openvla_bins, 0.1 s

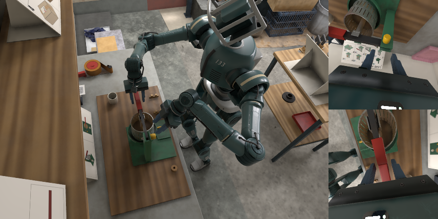R -133 -47 1164, 2 73 69, -97 19 -17, 44. L -31 72 998, -60 56 58, 25 81 -53, 45. Base. Camera 2050, 5 -55 -83

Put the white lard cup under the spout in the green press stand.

128 125 125 128 128 128 103 128 128 128 128 128 128 105 128 128 128
